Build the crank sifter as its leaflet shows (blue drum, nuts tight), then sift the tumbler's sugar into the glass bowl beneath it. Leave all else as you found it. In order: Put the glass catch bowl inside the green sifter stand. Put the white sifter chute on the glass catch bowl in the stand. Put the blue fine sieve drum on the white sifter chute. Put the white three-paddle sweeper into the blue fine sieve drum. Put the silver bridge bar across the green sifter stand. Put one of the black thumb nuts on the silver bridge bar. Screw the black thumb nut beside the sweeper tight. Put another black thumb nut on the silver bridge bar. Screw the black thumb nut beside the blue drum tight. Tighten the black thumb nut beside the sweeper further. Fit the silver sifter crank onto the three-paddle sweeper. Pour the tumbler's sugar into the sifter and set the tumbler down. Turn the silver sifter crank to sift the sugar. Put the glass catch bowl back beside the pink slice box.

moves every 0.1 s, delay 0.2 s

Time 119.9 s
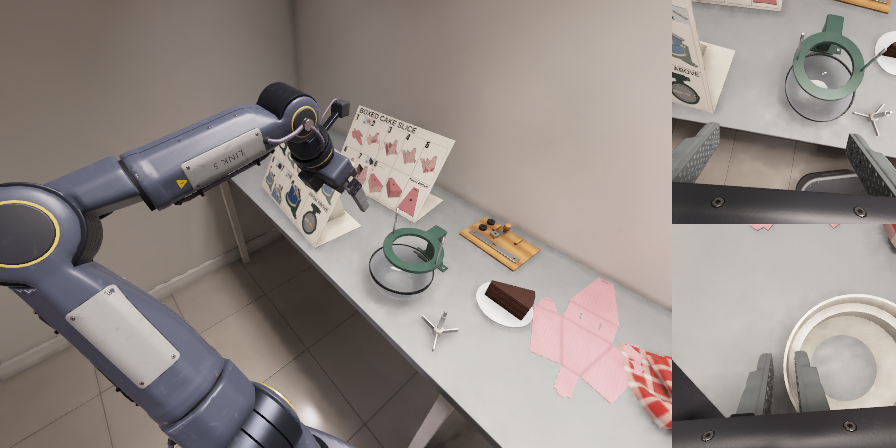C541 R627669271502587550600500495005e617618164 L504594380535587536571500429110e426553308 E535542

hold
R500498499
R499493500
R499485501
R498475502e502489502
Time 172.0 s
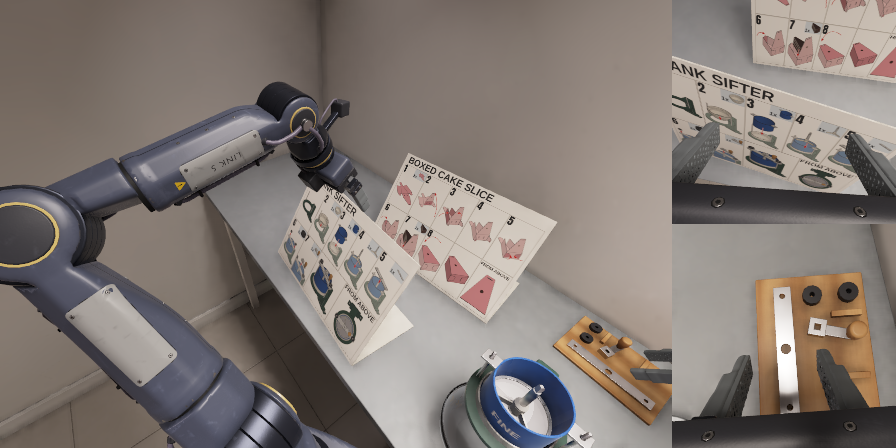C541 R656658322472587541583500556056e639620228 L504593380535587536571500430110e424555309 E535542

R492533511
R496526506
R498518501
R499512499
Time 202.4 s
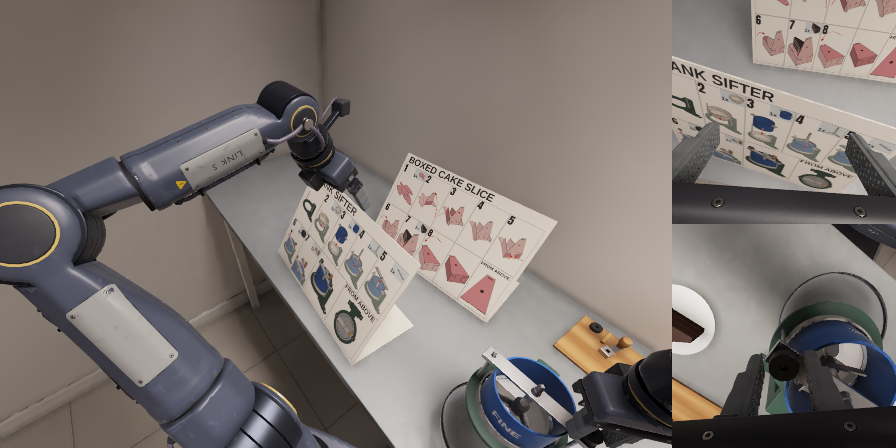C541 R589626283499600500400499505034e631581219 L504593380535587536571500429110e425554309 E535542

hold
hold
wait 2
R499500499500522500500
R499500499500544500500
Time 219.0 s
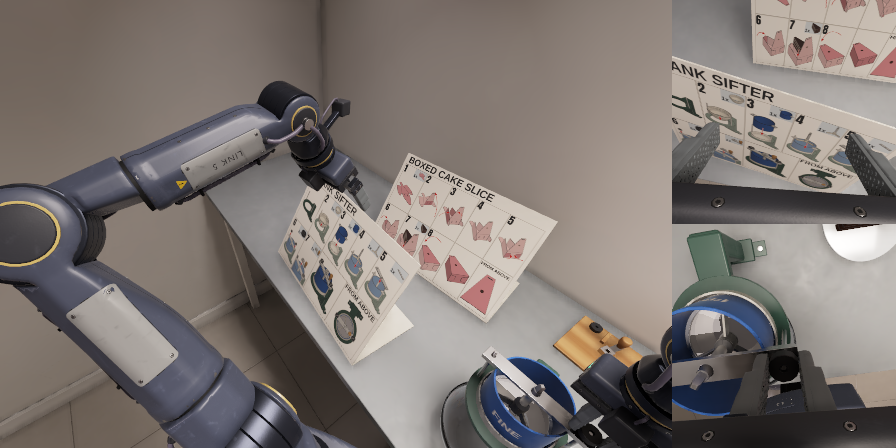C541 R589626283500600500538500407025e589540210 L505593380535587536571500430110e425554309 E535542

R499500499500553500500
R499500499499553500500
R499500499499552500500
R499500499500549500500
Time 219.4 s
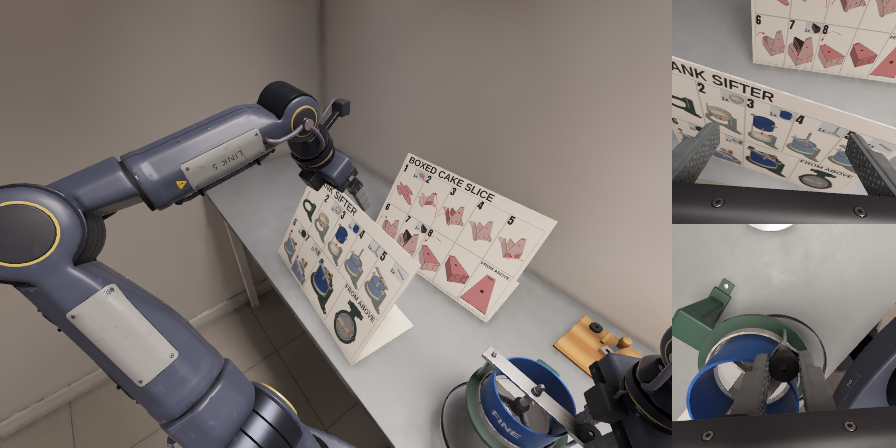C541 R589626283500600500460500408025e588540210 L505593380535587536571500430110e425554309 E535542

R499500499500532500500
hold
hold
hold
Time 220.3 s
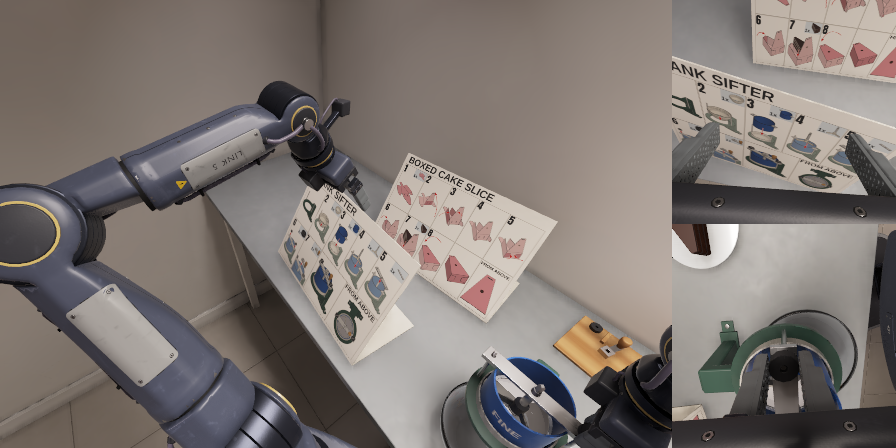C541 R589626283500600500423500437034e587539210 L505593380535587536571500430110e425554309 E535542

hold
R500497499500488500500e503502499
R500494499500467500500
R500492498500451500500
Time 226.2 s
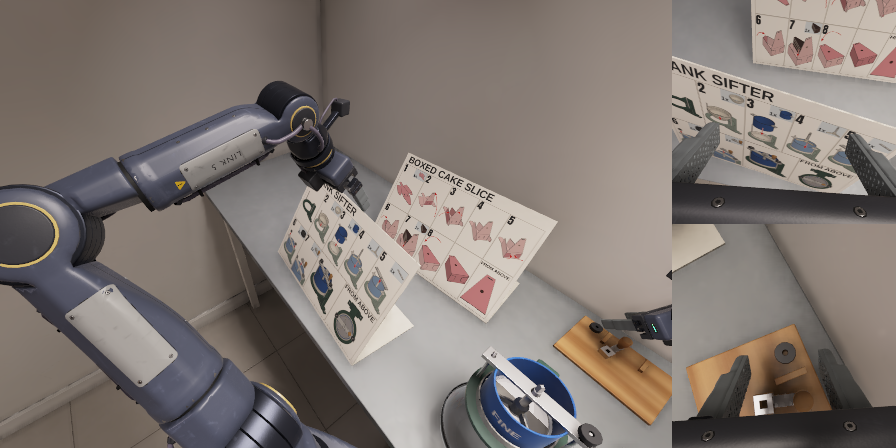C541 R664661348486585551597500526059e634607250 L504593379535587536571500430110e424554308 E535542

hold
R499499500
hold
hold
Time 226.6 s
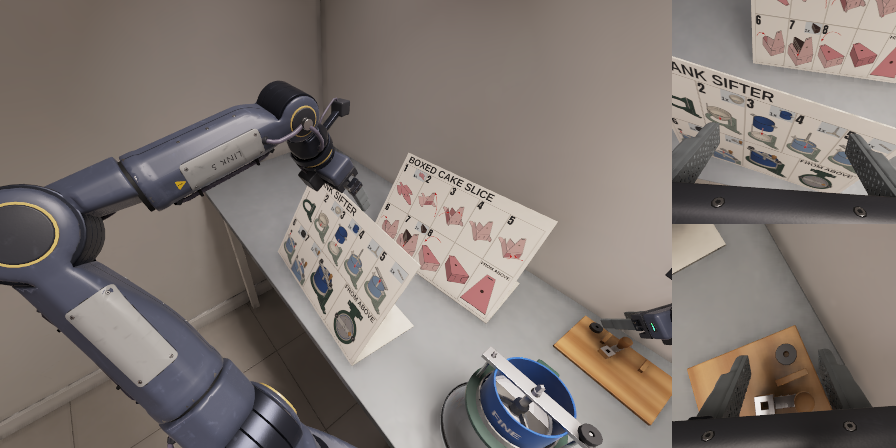C541 R663661349486585551597500526059e634607250 L504593379535587536571500430110e424554308 E535542

R497513507500500500479
R496526513
R496527511
R498520504
R499513500
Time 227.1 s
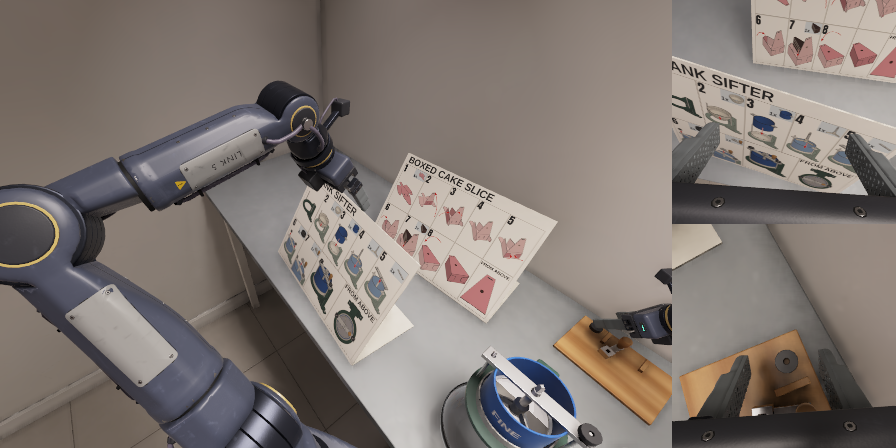C541 R662668352486585551597500526051e632613254 L504593379535587536571500430110e424554308 E535542

R500510499
R500508499
R500507499
R500504499
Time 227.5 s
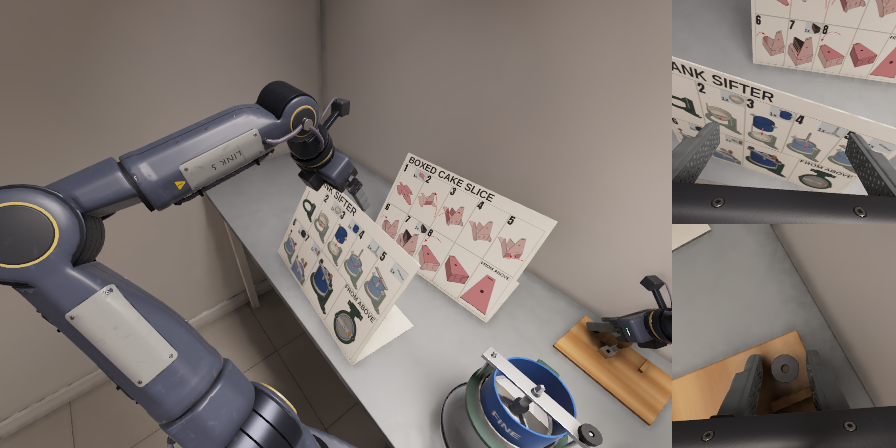C541 R662674353486585551597500526038e632616255 L504593379535587536571500430110e424554308 E535542

hold
hold
hold
R499499499500500500462
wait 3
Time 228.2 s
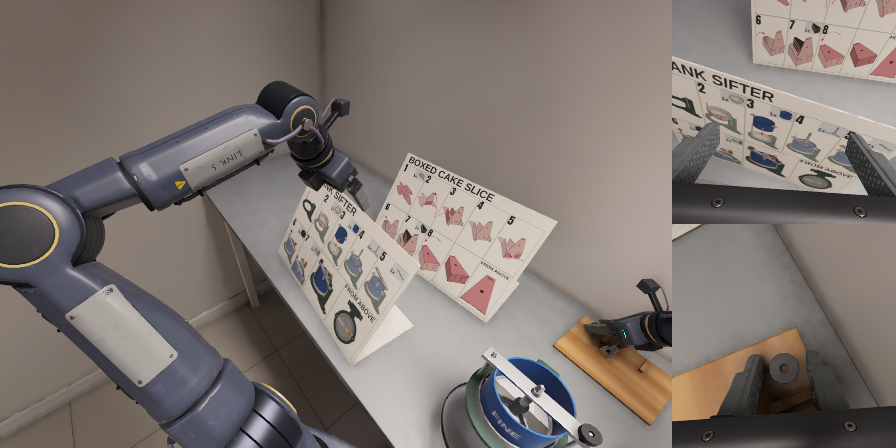C541 R662676353486585551597500526038e632616255 L504593379535587536571500430110e424554308 E535542

hold
hold
R499495499
R497490498
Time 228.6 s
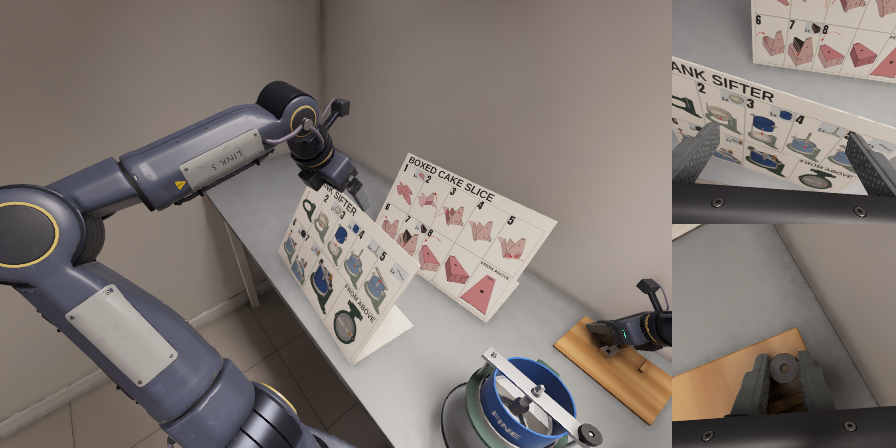C541 R662676353486585551597500526024e632616255 L504593379535587536571500430110e424554308 E535542

R495482497500499500500
R493473495500497500500
R486468492500494500500
R474467487500492500500
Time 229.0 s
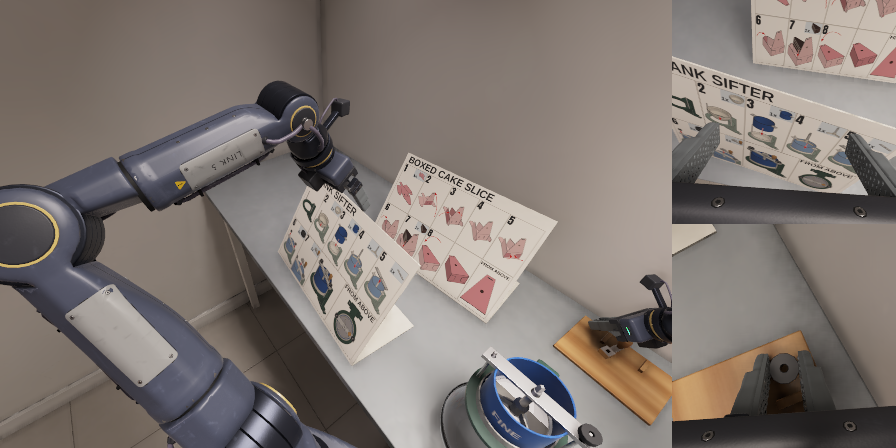C541 R661669352485585551596500528024e633612253 L504593379535587536571500430110e424554308 E535542

R465468483500491500500
R461469480500490500500
R460471480500490501500
R460473480500490501500
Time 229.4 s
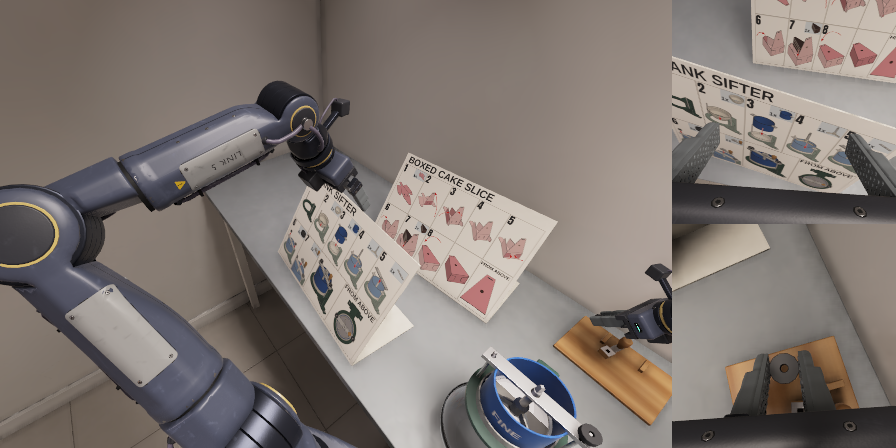C541 R647655346480585549592499540024e635601242 L504593379535587536571500429110e424554308 E535542

R459473479500490501500
R459473479500490501500
R459475480500490500500
R459476480500490500500
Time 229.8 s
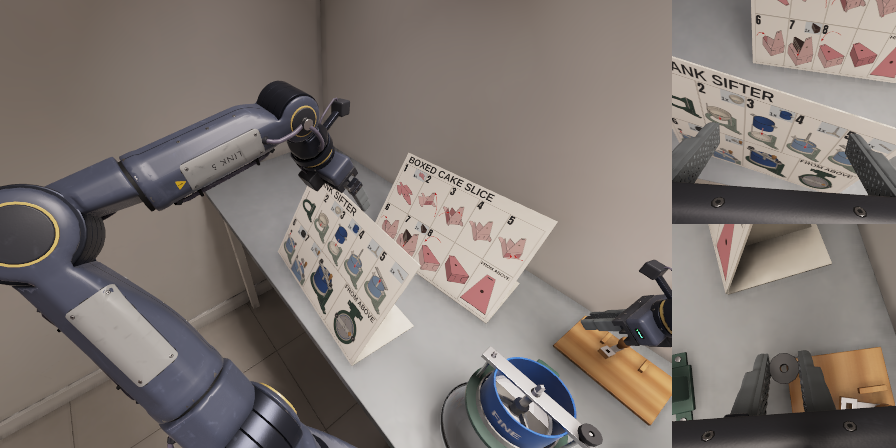C541 R630644337473585545585499553024e635593233 L504593380535587536571500429110e424554308 E535542

R459475479500490501500
R458475478500490501500
R457476478500490500500
R458477479500491501500
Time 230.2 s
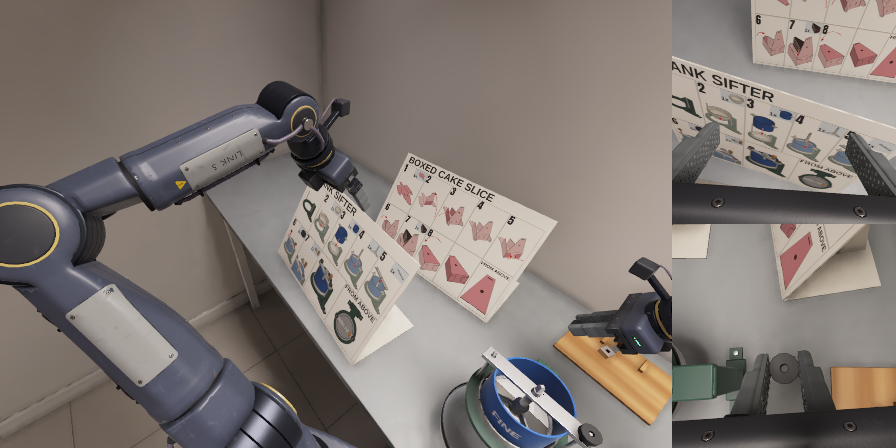C541 R612633329466585541577499564024e633585226 L504593380535587536571500430110e424554308 E535542

R458477479499491501500
R459477479499490500500
R458478478500490500500
R457478477500490501500
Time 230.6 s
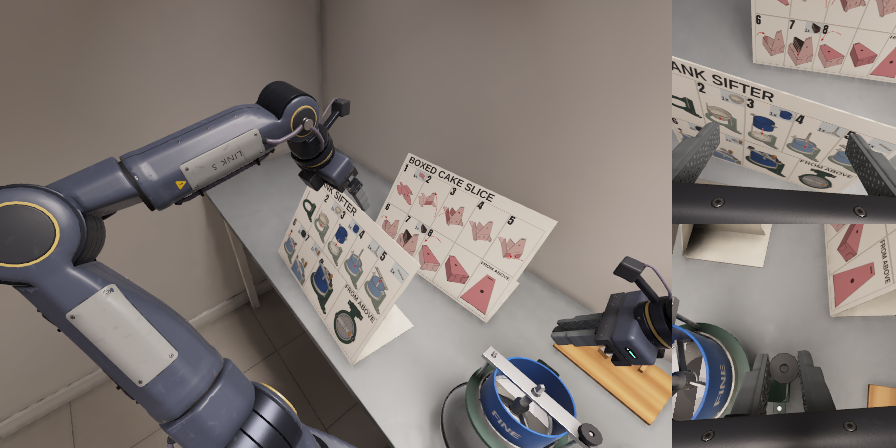C541 R595624320461585536567499574024e630578222 L504593380535587536571500430110e425554309 E535542

R459480478500490501500
R459483479500490500500
R466488482500493500500e493489498
R483494491500497501500e496494498
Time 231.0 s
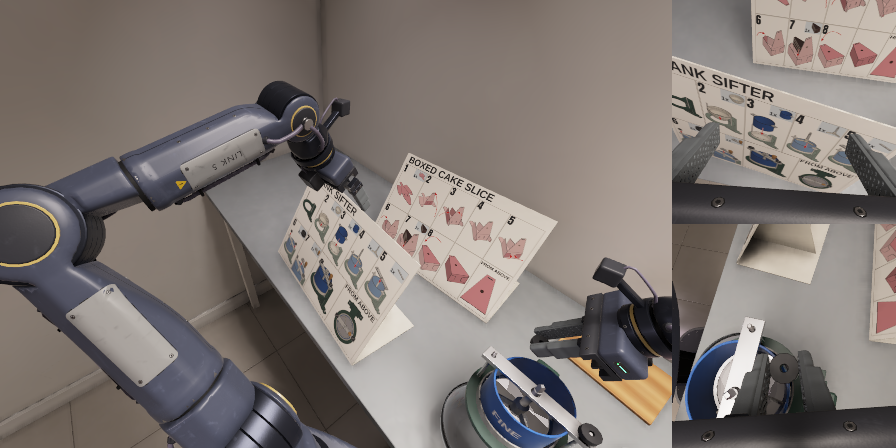C541 R576615310456585529555499584024e627573219 L504593380535587536571500430110e425554309 E535542

hold
hold
hold
hold
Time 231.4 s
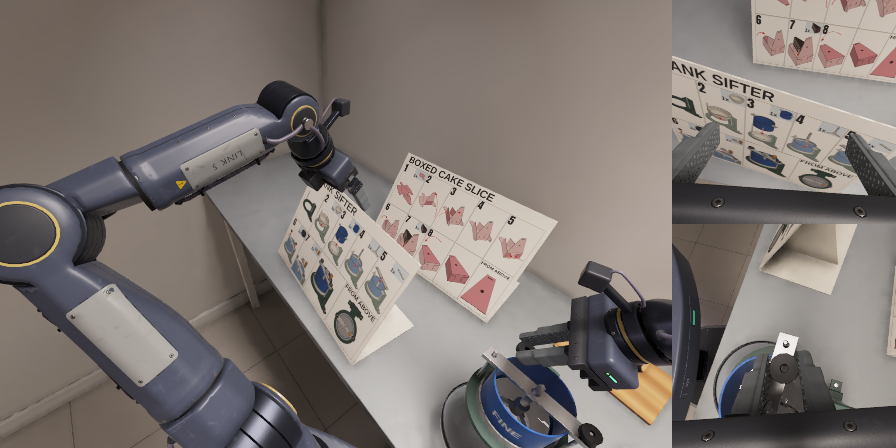C541 R572614308455585528553500585024e626571219 L504593380535587536571500430110e425554309 E535542

R489508506
R480516512
R483515510
R492510504
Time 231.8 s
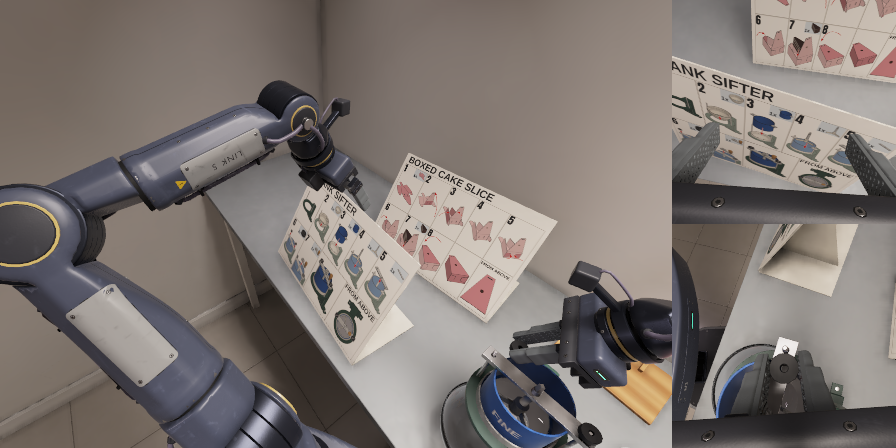C541 R568617311455585528553500585024e626571223 L504593380535587536571500430110e425554309 E535542

R497505500
hold
hold
hold
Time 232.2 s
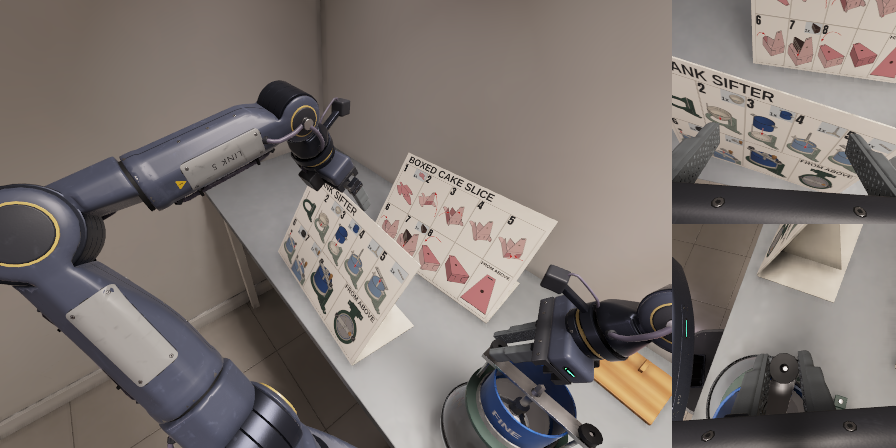C541 R566620312455585528553500585024e626572225 L504593380535587536571500430110e425554309 E535542

hold
hold
R501500498
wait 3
R499500499
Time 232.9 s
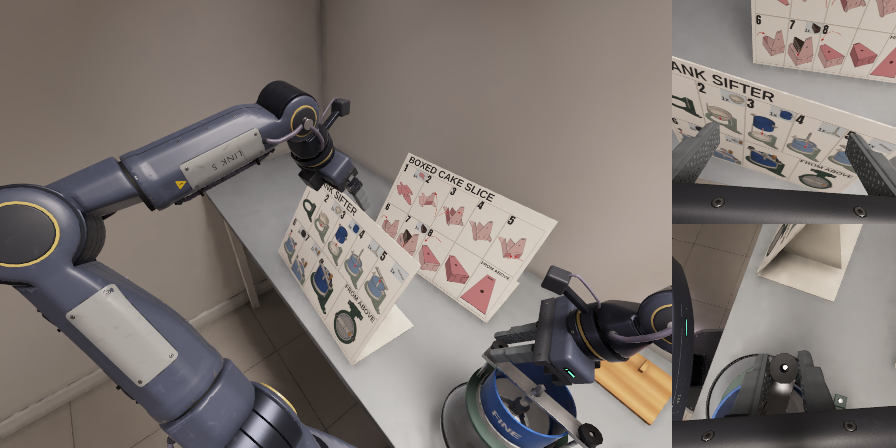C541 R566621312455585528553500585024e626572225 L504593380535587536571500430110e425554309 E535542

R499501499
R499503499
R499505499
R499505499
R500505499
R500505499
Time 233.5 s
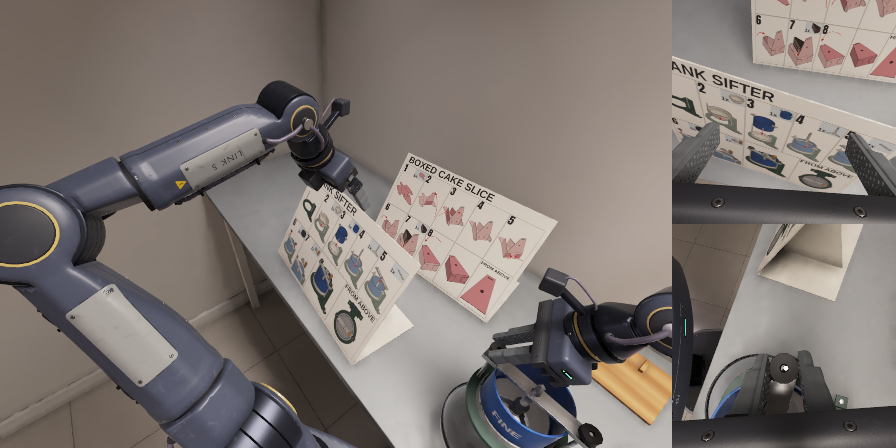C541 R566622312455585528553500585024e627572225 L504593380535587536571500430110e425554309 E535542

R500505499
R499505499
R500499499
hold
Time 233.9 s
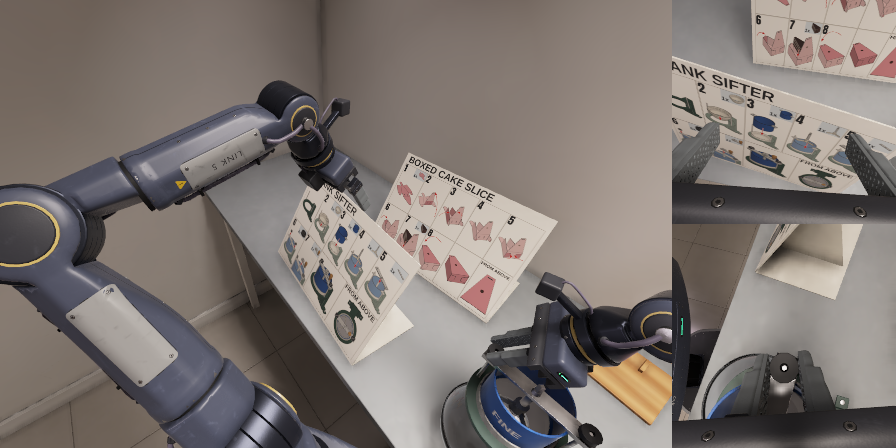C541 R566624312455584529553500585024e627573225 L504593380535587536571500430110e425554309 E535542

hold
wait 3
R499499498500500500511
hold
hold
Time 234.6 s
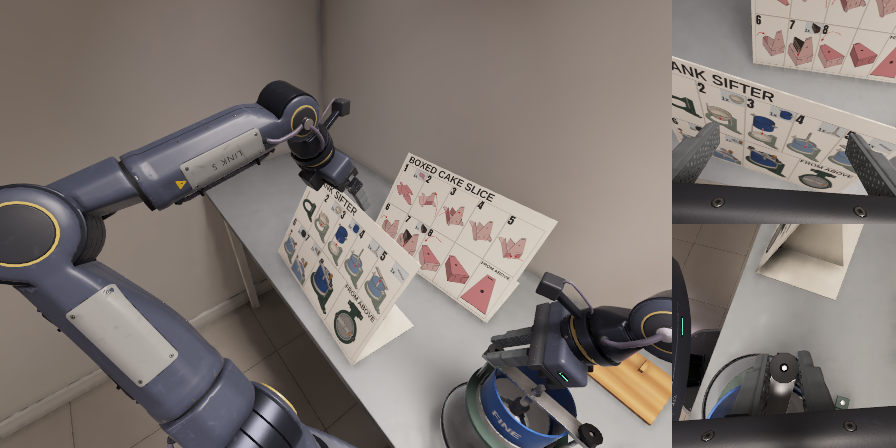C541 R566624312454584528553500585023e627573225 L504593380535587536571500430110e425554308 E535542

hold
hold
R500500499
R500500499499500498500
R500501499496498493500
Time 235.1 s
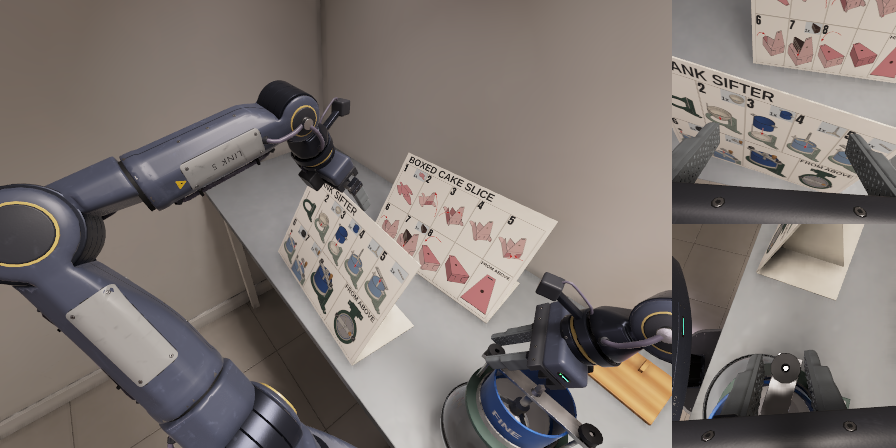C541 R566624312454584528553500585034e627573225 L504593380535587536571500430110e425554309 E535542

R500501499494497489500
R501501499493497487500
R501501498493498487500
R501501498493498486500
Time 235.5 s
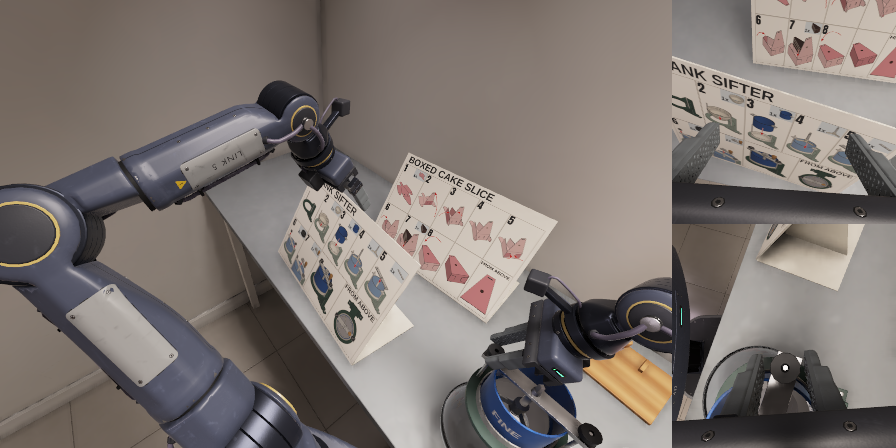C541 R566625312464591521550500587034e623568232 L504593380535587536571500430110e425554309 E535542

R501500498493497486500
R501500498493497487500
R501500498493497487500
R501500498493497487500
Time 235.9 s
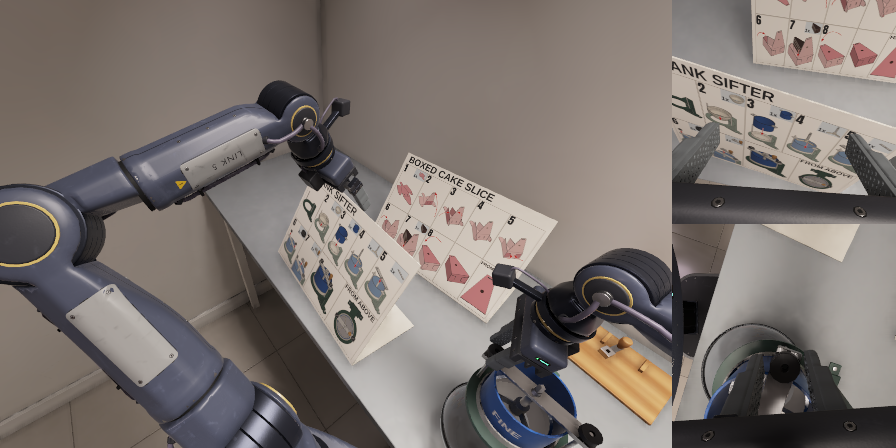C541 R567625312482598510547499588034e617562240 L504593380535587536571500430110e425554308 E535542

R500500498494492489500
R500500498497473493500
R501500499500456497500
R501500499501449500500
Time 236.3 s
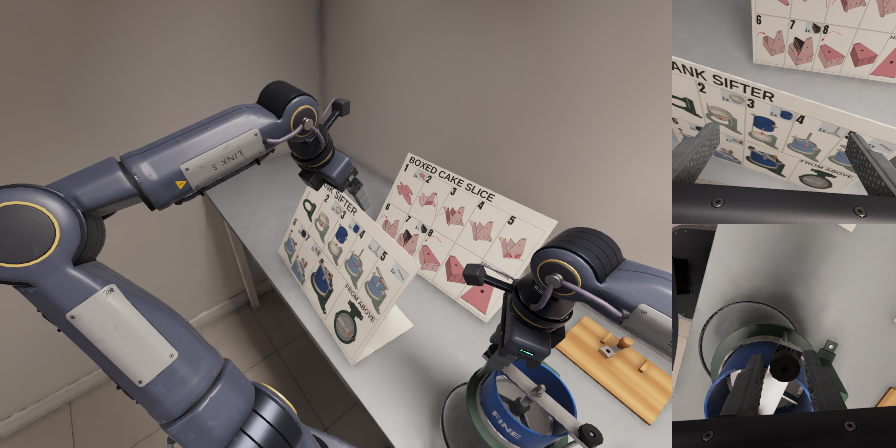C541 R567625311499600500536501593034e613562248 L504593380535587536571500430110e425554308 E535542

R500499498500450500500
R500499498500449500500
R499500499500448500500e511521510
R500500499500449500500
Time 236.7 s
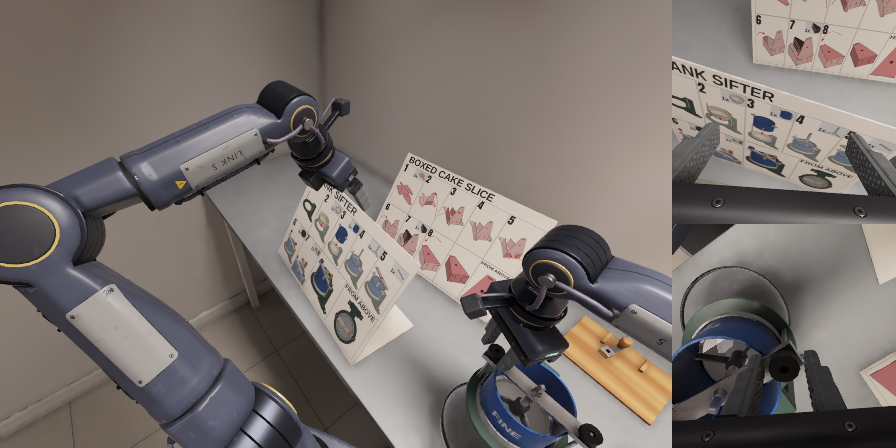C541 R567625311501600500462500593034e617569252 L504593380535587536571500429110e425554308 E535542

R500500499500449500500
R500499498500450500500
R500500498500449500466
R500500499500448500500
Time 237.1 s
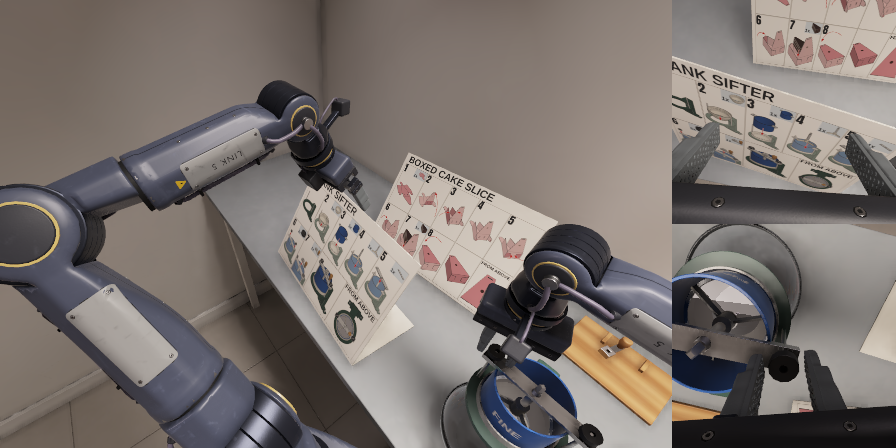C541 R567625312500600500409500541034e621577256 L504593380535587536571500429110e425554308 E535542

R500500499500455500500
R500499498500475500500
hold
R499499499500499500500
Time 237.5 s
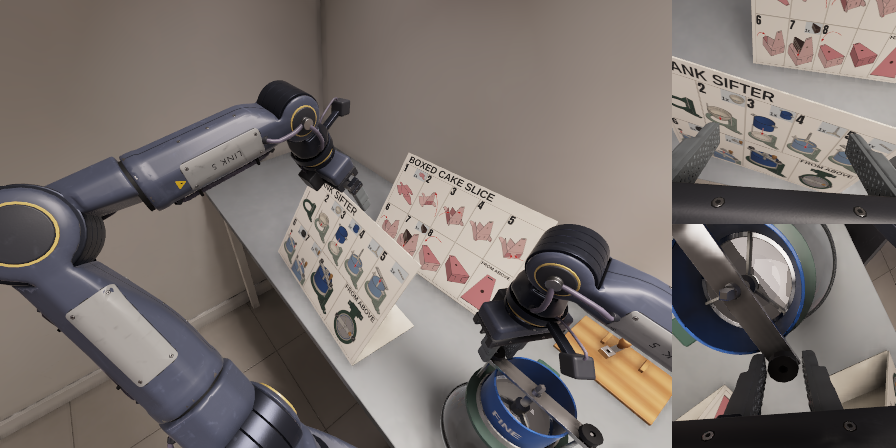C541 R567625311500600500404500474024e623583258 L504593380535587536571500430110e425554308 E535542

hold
hold
hold
R499499499500522500500
R499499499500544500500
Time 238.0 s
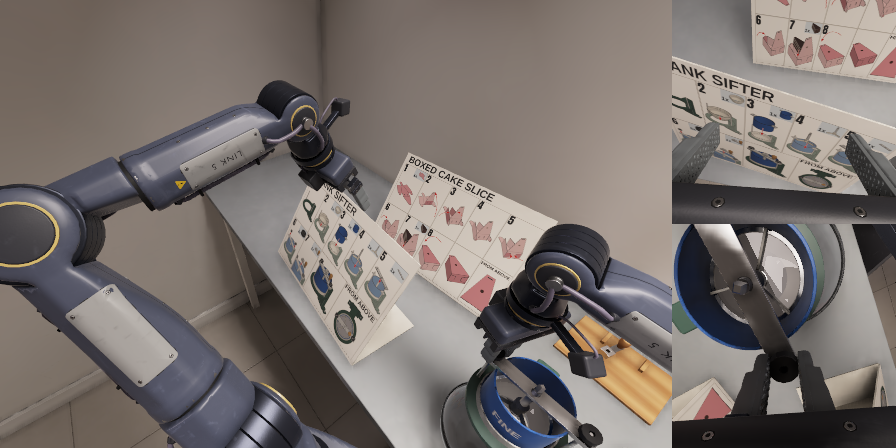C541 R567625311500600500404500471023e622583259 L504593380535587536571500430110e425554308 E535542

R499499499500552499500
R499499499500553500500
R499499499500553500500
R500499499500554500500
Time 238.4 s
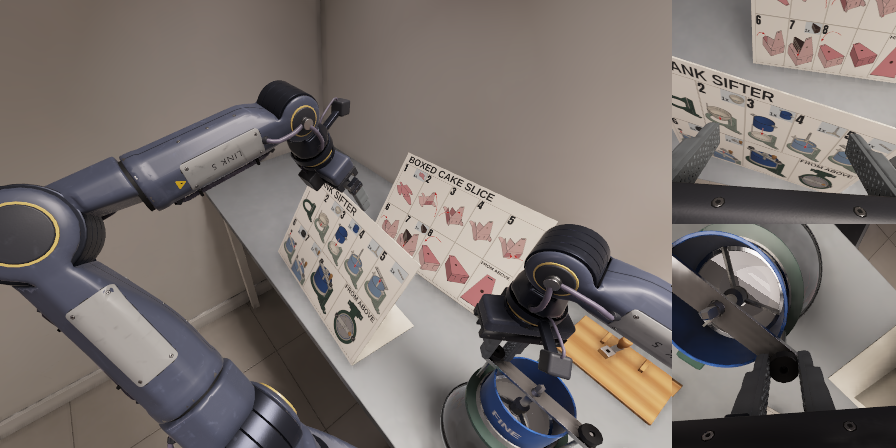C541 R567625312500600500405500531023e620575254 L504593380535587536571500430110e425554309 E535542

R500499499500554500500e491482492
R500499498500553500500
R500499498500552500500
R500499498499553500500
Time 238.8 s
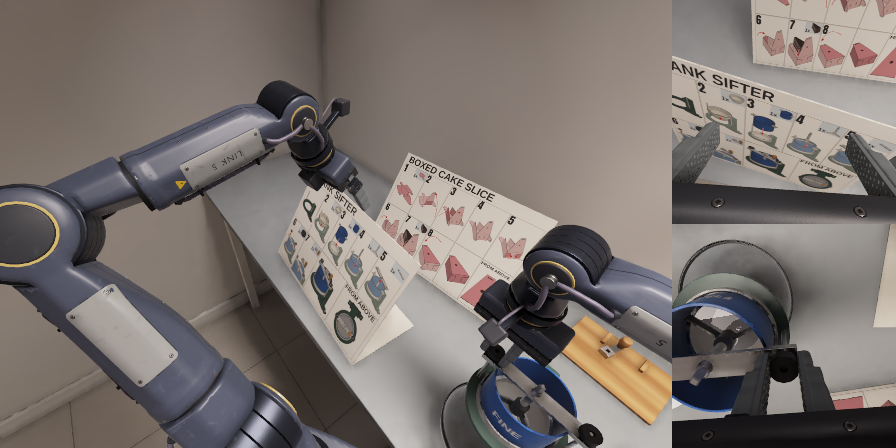C541 R567626312500600500457500590023e616566250 L504593380535587536571500430110e425554309 E535542

R500499498499552500500
R500499498499553500500
R500499498499554500500e488487495
R500499498499553500500
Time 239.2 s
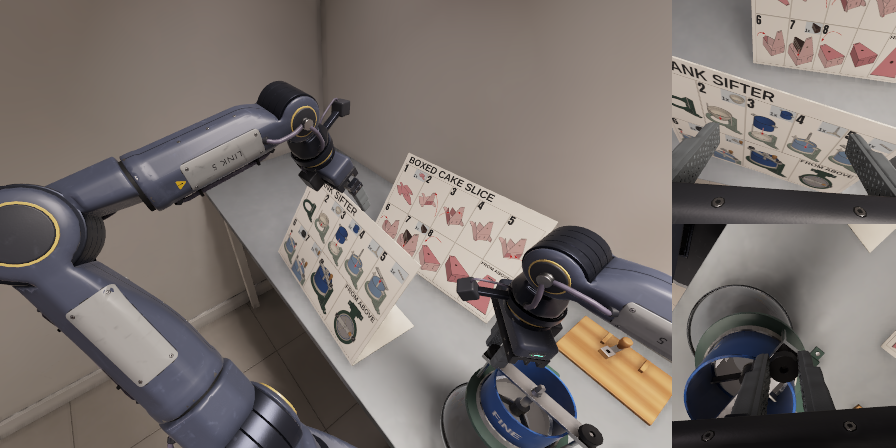C541 R567626312500600500534500594023e610558247 L504593380535587536571500430110e425554308 E535542

R500499498499552500500
R500499498500553500500
R499499498500553500500
R499499497500552500500
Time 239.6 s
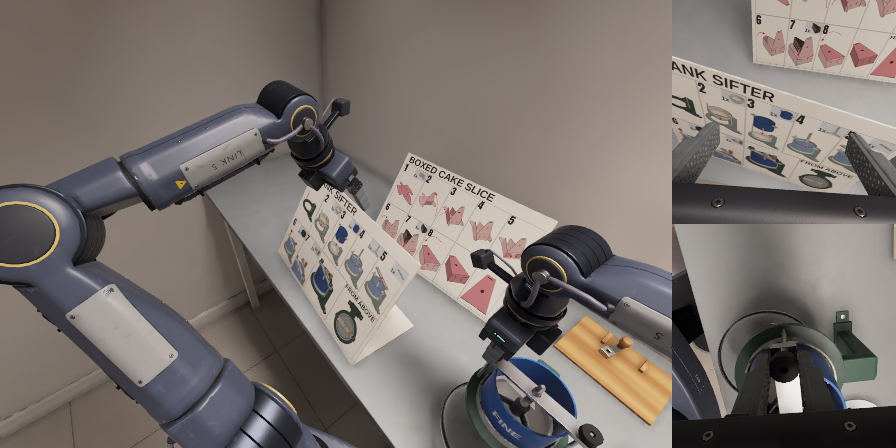C541 R567625312500600500591500541023e604552244 L504593380535587536571500430110e425554308 E535542

R499499497500553500500
R499499497500552500500
R499499498500553500500
R499499498500554501500
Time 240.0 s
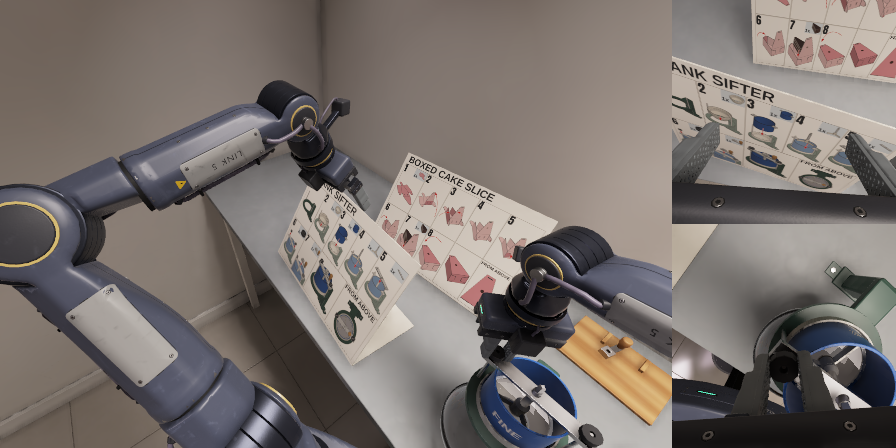C541 R567626312500600500593500464023e599548242 L504593379535587536571500430110e425554308 E535542

R499500498500552501500
R499500498500553500500
R499499498500553500500
R499499498500553500500
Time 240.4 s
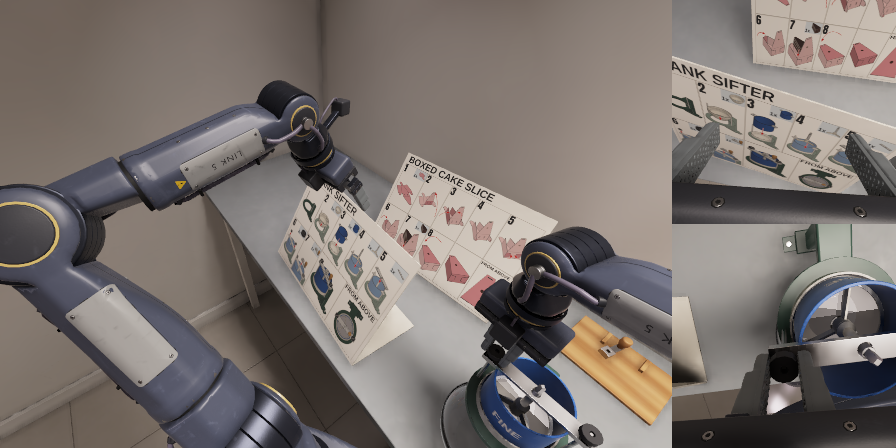C541 R567626312500600500539500408023e594545241 L504593380535587536571500430110e425554308 E535542

R499499498500552500500e493496499
R499499498500549500500
R499499498500530500500
R499499498500512500500
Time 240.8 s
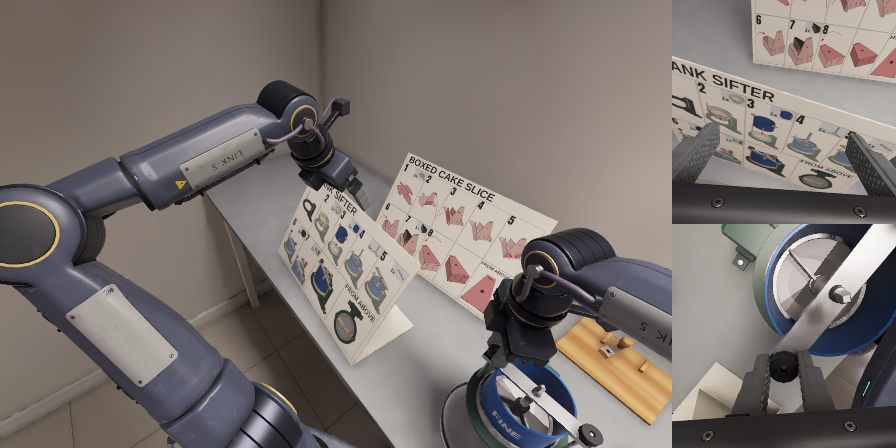C541 R567626311500600500462500407023e590542240 L504593380535587536571500430110e425554308 E535542

hold
hold
R499499499500493500511
R499499499500485500500
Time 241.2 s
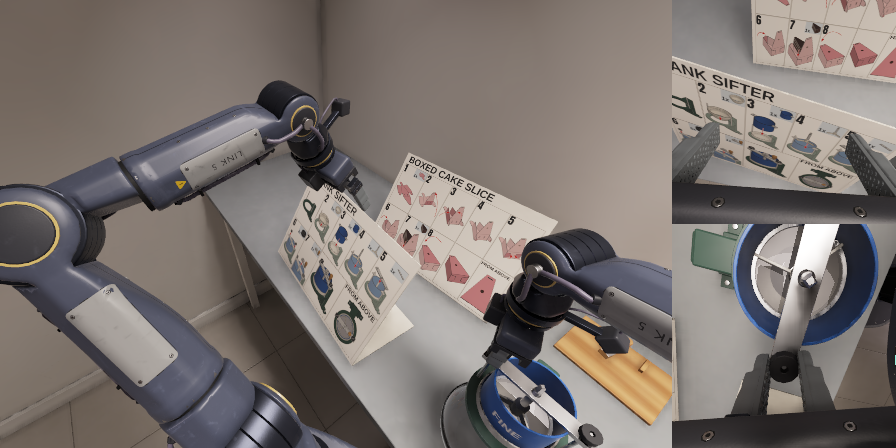C541 R567626311500600500445500417023e589542240 L504593380535587536571500430110e425554308 E535542

R499499499500469500500
R499500498500455500500
R500500499500450500500
R501500499500448500500
